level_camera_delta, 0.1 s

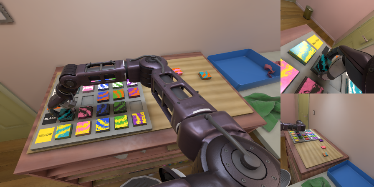R -313 446 273, 0 100 0, -98 0 -19, 47, tips 14 9 105, 20 68 105, 5 68 105, -8 36 47, -18 35 43. Base. Head -31 50. Camera 1376, 0 76 65, 100 0 0

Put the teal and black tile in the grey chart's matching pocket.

R499508500500500500485t501520498i498491499m500490498r500500500l500500500 B500500500 E500500
